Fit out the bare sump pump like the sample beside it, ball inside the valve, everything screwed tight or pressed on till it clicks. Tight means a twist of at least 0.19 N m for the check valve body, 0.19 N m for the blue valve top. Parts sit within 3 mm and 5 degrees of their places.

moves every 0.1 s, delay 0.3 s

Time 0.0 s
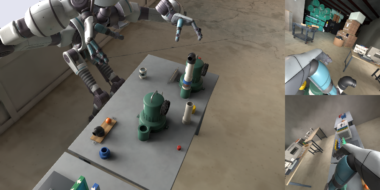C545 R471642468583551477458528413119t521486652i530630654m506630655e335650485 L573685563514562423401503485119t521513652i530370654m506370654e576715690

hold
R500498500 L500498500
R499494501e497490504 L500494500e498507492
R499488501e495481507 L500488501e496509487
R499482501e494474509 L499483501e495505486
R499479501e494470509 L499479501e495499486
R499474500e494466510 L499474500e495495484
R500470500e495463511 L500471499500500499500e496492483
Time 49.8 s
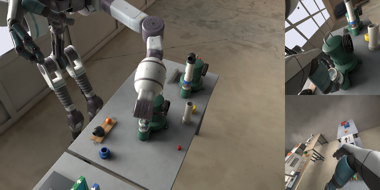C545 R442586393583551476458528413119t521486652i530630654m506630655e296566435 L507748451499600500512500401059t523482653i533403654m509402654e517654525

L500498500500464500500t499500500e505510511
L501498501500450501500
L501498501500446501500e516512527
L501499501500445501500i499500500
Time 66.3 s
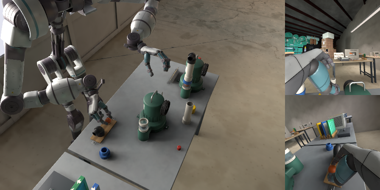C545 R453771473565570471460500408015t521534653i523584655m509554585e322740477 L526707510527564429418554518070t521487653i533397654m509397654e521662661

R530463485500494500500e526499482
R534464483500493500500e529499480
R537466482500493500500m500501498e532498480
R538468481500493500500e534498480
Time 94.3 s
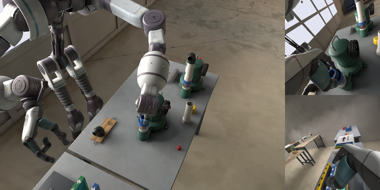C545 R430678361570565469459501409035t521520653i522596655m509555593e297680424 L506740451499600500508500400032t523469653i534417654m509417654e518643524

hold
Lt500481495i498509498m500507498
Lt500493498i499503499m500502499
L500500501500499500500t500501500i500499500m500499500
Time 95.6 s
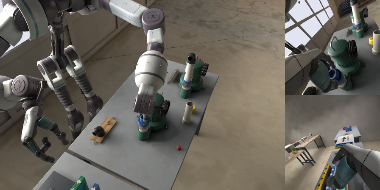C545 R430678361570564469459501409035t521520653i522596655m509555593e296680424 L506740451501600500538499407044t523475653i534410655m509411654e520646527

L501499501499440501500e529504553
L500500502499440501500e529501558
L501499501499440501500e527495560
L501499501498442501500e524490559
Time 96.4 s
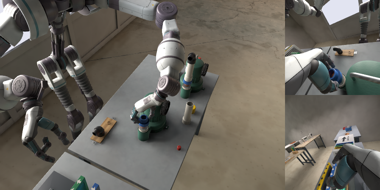C545 R430678361570564469459501409035t521520653i522596655m509555593e296680424 L507741451502600502589498545051t522478653i534407655m509406654e539646565

Lt500491500i500508500m500508500
L501501501499499500500t500489500i500510500m500510500
L501499500500504500500t500490500i500510500m500511500
L500500500500517500500t500494498i499502499m500502499
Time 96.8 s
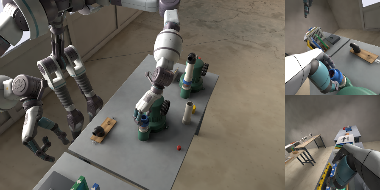C545 R430678361570564469459500409035t521520653i522596655m509555593e296680424 L506740451500600500561500579044t522474653i534410655m509409654e541638571

L500501500500531500500t501485496i498505498m500506497e494526485
L501501500500541500500t501476493i498509497m500509495
L501500499501549500500t501478493e485519459
L500500499501556499500t501476493i499513497m500513496
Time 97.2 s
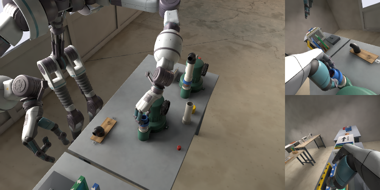C545 R430678361570564469459500409035t521520653i522596655m509555593e296680424 L506740452500600500572500569034t522470653i534416655m509414655e540644569

L499500498501559499500e475505439
L498500498501560499500
L498500499501560498500e470494441
L498500499501560498500
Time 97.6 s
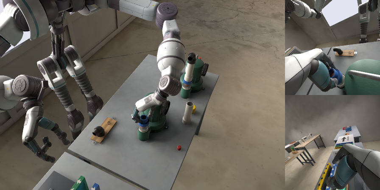C545 R430678361570565469459500409035t521520653i522596655m509555593e297680424 L507740452499600499600501505032t522468653i534416654m509414654e533651551

L498500499501560498500e473486455
L498500499501560498500
L498500499500560497500e483480473
L498500500500554498500
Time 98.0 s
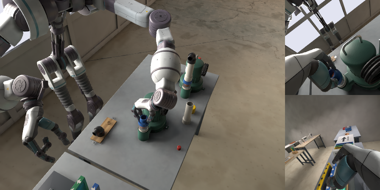C545 R430678361570565469459500409035t521520653i522596655m509555593e297680424 L507740451498600499571500430032t523469653i534417654m509415654e522649531

L498500500501534498500
hold
L499500501500503499500t498474493i498510497
hold
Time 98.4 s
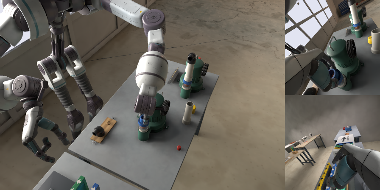C545 R430678361570564469459500409035t521520653i522596655m509555593e297680424 L507740451499600500502500400032t524469653i534417654m509416654e518643523

hold
L499500501500499499500t498482495i499507498m500508497
Lt500495499i500502500m500502499
Lt501500500i500499500m500499500
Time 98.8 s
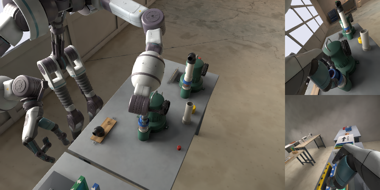C545 R430678361570564469459500409035t521520653i522596655m509555593e296680424 L507741451499600500496500400032t524469653i534417654m509416654e518642523

L500500500500499500500t500501500
L500500500499498500500i500499500m500499500
L500500500499494499500t499500500i500499500m500499500
L501500500500476499500t500502500i500496500m500497500e502505503
L501500500500455500500t499506500i500491500m500493500
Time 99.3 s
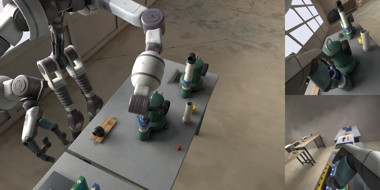C545 R430678361570564469459500409035t521520653i522596655m509555593e296680424 L507740451499600500498500400036t524472653i534416654m509414654e518643523

L502500500500443501500t498507500i499491500e513515520
L502500501500440501500t498504500i499495500
L502499501499440500500e524510538
L501500502499440501500t499499500e528508547
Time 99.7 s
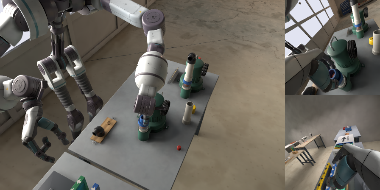C545 R430678361570564469459501409035t521520653i522596655m509555593e296680424 L506740451501600500538500408045t524475653i534410654m509409654e520647527

L501499501499440501500
L501500501499440501500e529502559
L500500501499440501500e527495561
L500499501498441501500
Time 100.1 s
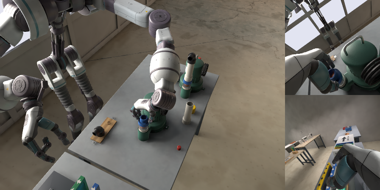C545 R430678361570564469459501409035t521520653i522596655m509555593e296680424 L507740451501600501594499466051t522478653i533406654m509407654e530650544

L500498501498448501500e518485549
L499499501498456501500
L499499500498463501500t500498500e509472523
L499500500498476501500t500495500i500504500
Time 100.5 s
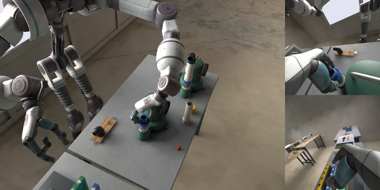C545 R430678361570564469459501409035t521520653i522596655m509555593e296680424 L507741451501600502589498546050t522477653i533406654m509407654e539646565

L500499500t500492500i500508500
Lt500489500i500510500
L500500500499503500500t500489500i500511500
L500500500500515500500t500498499i500499500m500503500
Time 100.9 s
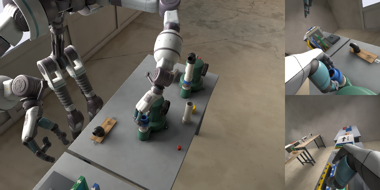C545 R430678361570564469459501409035t521520653i522596655m509555593e296680424 L506740451500600501561499579046t522474653i533409654m509407654e541638571

L501501500500530500500t501489497i499503499m500507499e494526487
L501501499500540500500t501480494i499508497m499511497
L501500498500549500500t500479494i499511497m499510497e485520461
L500500497501555499500t500477493i499514497m499512497
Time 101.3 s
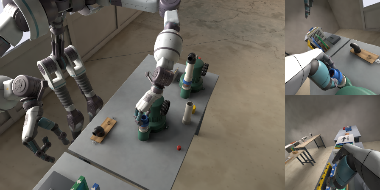C545 R430678361570564469459500409035t521520653i522596655m509555593e297680424 L506740452500600500571500571037t522469654i534414655m509408654e540644570

L500500497501559499500i499513497m500511497e475506439
L499500497501560499500
L499500497501560499500t500477493e470496440
L498500498501560499500i498511497
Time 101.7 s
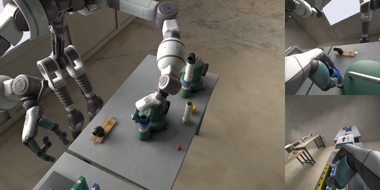C545 R430678361570565469459500409035t521520653i522596655m509555593e297680424 L507741452500600499600500509032t523466653i534416654m508412654e533651552

L498500498501560499500e472488453
L497500499501560498500
L497500499501561498500e481481470
L497500500501557498500
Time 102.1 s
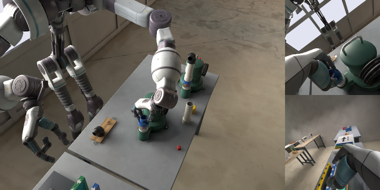C545 R430678361570565469459500409035t521520653i522596655m509555593e297680424 L507741451499600498574500432032t523467653i534417654m509413654e523649532

L497500500501537498500
L497499501501515499500
hold
Lt498476493m500508498
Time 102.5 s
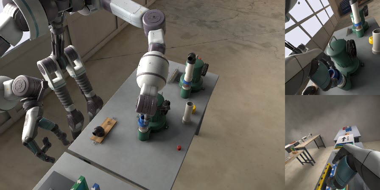C545 R430678361570564469459501409035t521520653i522596655m509555593e296680424 L507741451499600499503499400032t524467653i533417654m509413653e518643524

Lt498482495i499508498m500506498
Lt499494499i500503500m500502500
Lt500501500i500499500m499500500
L499500502500499500500m500499500
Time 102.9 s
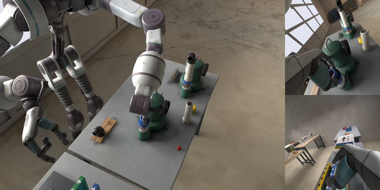C545 R430678361570565469459500409035t521520653i522596655m509555593e296680424 L507741451500600500498500400032t524467653i534417654m509413654e518643524

Li500499500
L500500501500499500500t499499500i500499500m500498500
L500500500501495500500t499501500i500497500m500497500
L500500500500477500500t498506499i500493500m500493500e502506502
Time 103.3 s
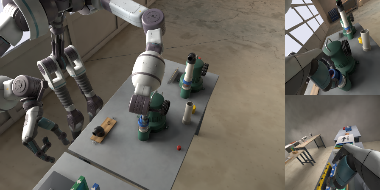C545 R430678361570564469459500409035t521520653i522596655m509555593e296680424 L507741451500600500499500400036t525471653i534415654m509413654e518643524

L500500501500457500500t497507499m500495500
L502500501500445500500t497506500i500495501e513515519
L502500501500442501500t498502500i500498500
L502499501500442501500i500499500e522510535
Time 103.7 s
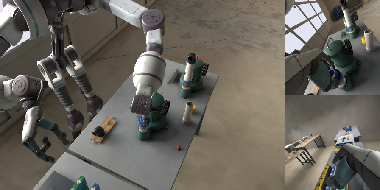C545 R430678361570564469459501409035t521520653i522596655m509555593e296680424 L507741451500600500519500402044t524474653i534411654m509408654e519646525

L501500502499442501500t500499500m500500501
L500499501499443501500e527504551
L500500501499443501500
L500499501499442501500e526496558
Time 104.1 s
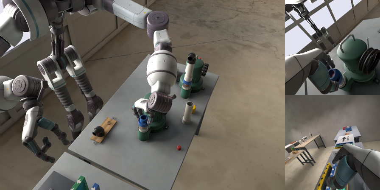C545 R430678361570564469459501409035t521520653i522596655m509555593e296680424 L507741451501600501584500445050t521478653i534407654m509406654e527650539

L500500502498443501500
L500498501498447501500e520486551
L499498500498452501500
L499499500498459501500e510474527
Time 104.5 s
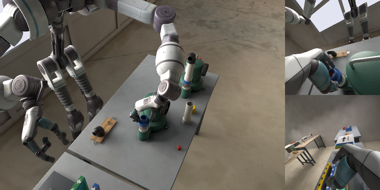C545 R430678361570564469459501409035t521520653i522596655m509555593e296680424 L507741452501600502597498522050t521477653i534407654m509406655e537649560

L499499500498469501500
L499499500498476500500
L499501500499480500500e501470498
L499500499499480500500
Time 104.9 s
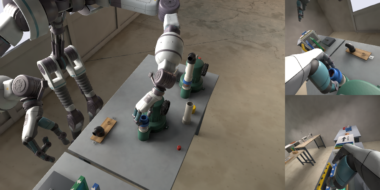C545 R430677361570564469459500409035t521520653i522596655m509555593e296680424 L507741452500600501565499576050t521477653i534407654m509406655e541639571

L500499499499480500500m500501499
L499499500499487500500t500496500i500504500m500505499
Lt500493500i500507500m500508500
L500501501t500490500i500510500m500510500e502506504
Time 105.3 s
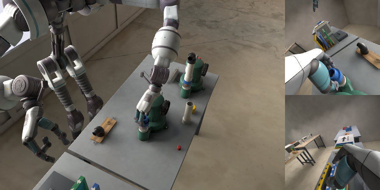C545 R430678361570564469459500409035t521520653i522596655m509555593e297680424 L507741451500600500540500591050t521477653i534407654m509406655e540625568

L501500501500501500500t500489500i500511500m500511500e503513508
L501501501500507500500t500502500i500505500m501500500e504526513
L501500500501515500500t500496499i499502500m500503499e504540516
L501502501501520500500t500485496i498506498m499508497e503549516
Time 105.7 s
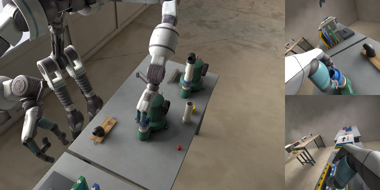C545 R430678361570564469459501409035t521520653i522596655m509555593e296680424 L506741451500600500533500594036t522470653i534415655m509414655e540625568

L501501502500522500500t501475493i498510496m499512495
L501500501500522500500t501476493i499512496m499512495
L501500500500525500500t501476493i499514496m500514495
L501500500500533500500t501477494e493524483
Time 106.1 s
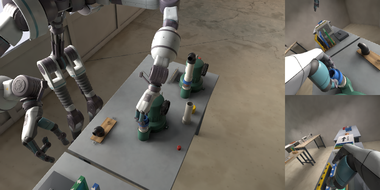C545 R430678361570564469459501409035t521520653i522596655m509555593e296680424 L506741451500600500552500586033t522469653i533416655m509415655e541641574

L501500500500539500500
L501500500501546500500e486515461
L501500500501552500500
L501500500501557499500e477503441
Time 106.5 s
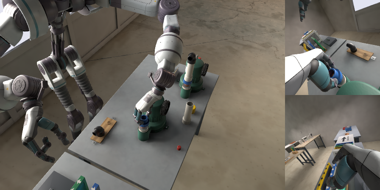C545 R430678361570564469459500409035t521520653i522596655m509555593e296680424 L507741452500600499581500558032t522468653i534416654m509415654e539651568

L500500500501559499500
L500500500502560498500e472493440
L500500500502560498500e472490446
L500500500501560498500
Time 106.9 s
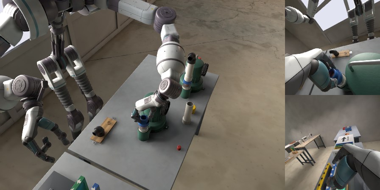C545 R430678361570565469459500409035t521520653i522596655m509555593e297680424 L507741451499600498599500489032t522468653i534416654m509415654e531654547

L500500500501559498500e477485463
L500500500501559498500
L500500500501559498500e488478479
L500500500501547498500
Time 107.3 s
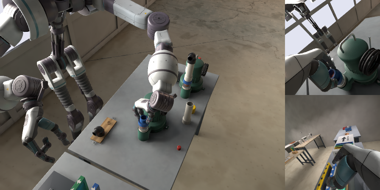C545 R430678361570564469459500409035t521520653i522596655m509555593e297680424 L507741451499600499558500418032t522469653i534417654m509416654e521650529

L500500500501525498500
L500500501500508499500
L501500501
hold
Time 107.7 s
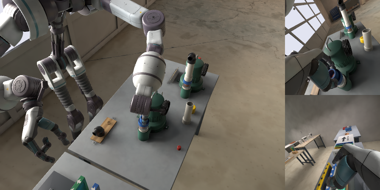C545 R430678361570564469459501409035t521520653i522596655m509555593e297680424 L507741451499600500490500400032t522469653i534417654m509416654e518644524

Lt500487497i499506499m500506498
L500500500500499499500t501500500i500499500m500501500
Lt500501500m500499500
L500500500500498500500i500499500
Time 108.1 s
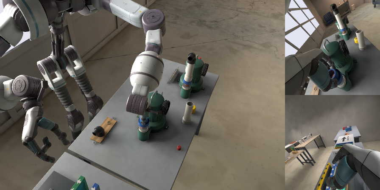C545 R430678361570564469459500409035t521520653i522596655m509555593e296680424 L507741451499600500488500401032t522469653i534417654m509416654e518644524

Lt500500499m500499500
L500500500500499500500t500501500i500499500m500499500
L500500500500487500500t500504500i500495500m500495500
L500500500500467500500t500507500i500491500m500492500e502511505
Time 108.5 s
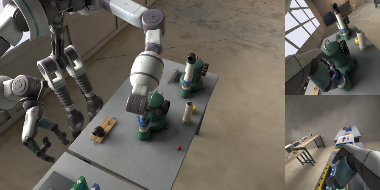C545 R430678361570564469459500409035t521520653i522596655m509555593e297680424 L507741451500600500490500401037t522472653i534416654m509414654e518644524

L501501501500451500500t499505500m500494500
L501501501500445500500t499502500e511516519
L501501501500444501500i499499500
L501500501499444501500e521511534
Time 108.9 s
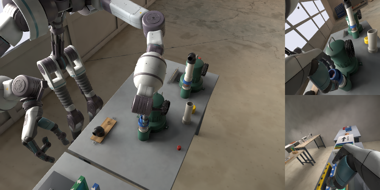C545 R430678361570564469459501409035t521520653i522596655m509555593e296680424 L506741451501600500528500404050t522478653i534408654m509407655e519648526

L501500502499444501500
L501499501499444501500e527506550
L500500501499444501500
L500499501499444501500e526499558
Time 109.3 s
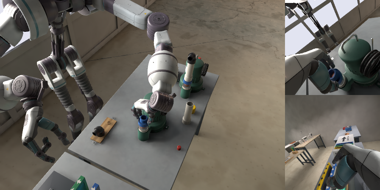C545 R430678361570564469459501409035t521520653i522596655m509555593e296680424 L507741451501600501588499452050t521477653i533407654m509407655e526653538

L499499501498445501500
L500499501498447501500e520489554
L499500501498451501500
L499499501498459501500e512479533
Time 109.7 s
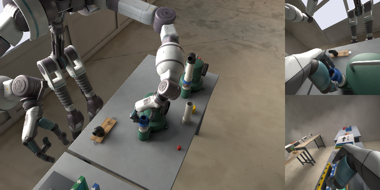C545 R430678361570564469459501409035t521520653i522596655m509555593e296680424 L507741451501600502596498527050t521477653i533407654m509407655e536653559

L498499501498466501500
L499499500498469500500
L499499500498478500500e503474505
L499499500498490500500
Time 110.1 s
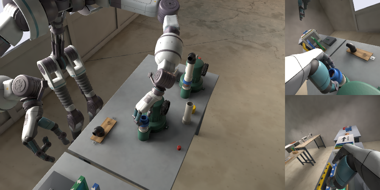C545 R430678361570564469459501409035t521520653i522596655m509555593e296680424 L507741452500600501564499577050t521477653i533407654m509407655e541645572

hold
L500501501500500500500t500499500m500501500
Lt500496500i500504500m500504500
L500500500t500492500i500507500m500508500
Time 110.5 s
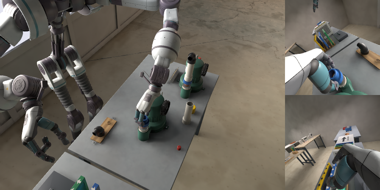C545 R430678361570564469459500409035t521520653i522596655m509555593e296680424 L506741451500600500547500588050t521477653i533407654m509407655e541638574

Lt500490500i500510500m500510500
Lt500489500i500511500m500511500
Lt500500499i501500500m500501499
Lt501485496i499505498m500507496
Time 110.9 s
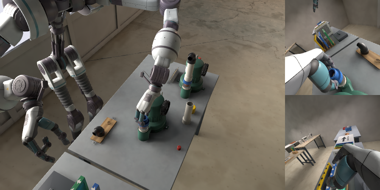C545 R430678361570564469459500409035t521520653i522596655m509555593e297680424 L507741451500600500547500588037t521471653i533413655m509413655e541638574

Lt503470491i498511496m499513494
Lt504463487i498517495m499518493
L500499500500509500500e500516502
L500499500500521500500t504464487i498518495m499520493
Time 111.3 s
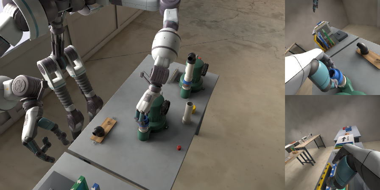C545 R430678361570564469459500409035t521520653i522596655m509555593e296680424 L507741451500600500547500588033t521468653i533416654m509415654e541638574

L500499500500529500500t502471491i498515496m499517495
L500499500500535500500t503470490i498516496m499518494
L500500500501543500500t503466488i498518495m500519493e488522470
L500500500501549500500t503464487i497519495m500520492
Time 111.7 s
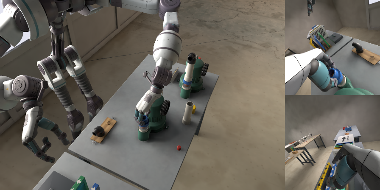C545 R430678361570564469459500409035t521520653i522596655m509555593e296680424 L507741451500600500567500574032t522467653i534416654m508415654e541647573

L500500499501552500500e481507449
L500500500501553499500
L500500500501553499500e476497444
L500500500501553498500
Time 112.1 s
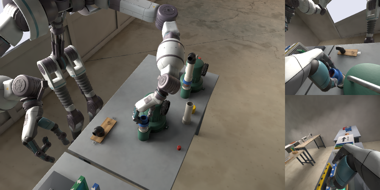C545 R430678361570565469459500409035t521520653i522596655m509555593e297680424 L507741451499600499598501519031t522467653i533416654m509415655e535655559

L500500500501554498500e474491450
L500500500501554498500
L500500500501553498500e478486462
L500500501501545498500
